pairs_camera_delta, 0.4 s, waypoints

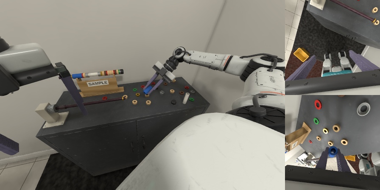R 31 -28 591, -63 70 34, 68 71 -19, 28. L -214 73 232, 0 76 65, 72 -45 53, 128. Head -44 40. Camera 455, 0 -76 -65

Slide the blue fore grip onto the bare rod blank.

R: position x=-78 y=+34 z=-32 rotation rx=-25.8 ry=+15.9 rz=+18.9 grip=-10 | L: position x=+0 y=+0 z=+0 rotation rx=+0.0 ry=+0.0 rz=-0.1 | head pan=+0.1 tilt=+0.0
